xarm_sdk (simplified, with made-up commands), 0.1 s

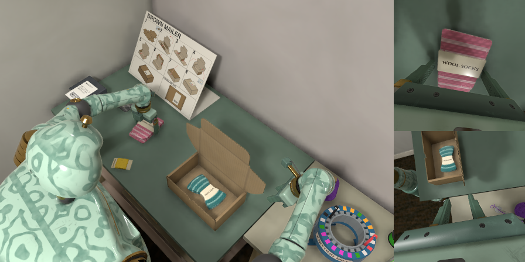R 560 -223 238, -9 46 -88, 99 12 -4, 41. L 493 453 25, -2 0 -100, 23 -97 0, 110. Base. Camera 10 -452 1258, 41 46 -79, 75 -66 0
right.set_servo_cartesian([560.3, -222.5, 237.9, -177.7, -27.8, 95.7])
right.set_gripper_position(317)
left.set_servo_cartesian([493.2, 453.5, 24.8, -179.8, 0.9, 13.3])
left.set_gripper_position(847)
base.move(0.0, 0.0, 0.0)

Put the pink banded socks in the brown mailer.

right.set_servo_cartesian([559.9, -222.4, 238.1, -177.7, -27.9, 95.7])
left.set_servo_cartesian([493.4, 453.4, 12.9, -179.6, 0.6, 13.1])
base.move(-0.1, 0.0, 0.0)
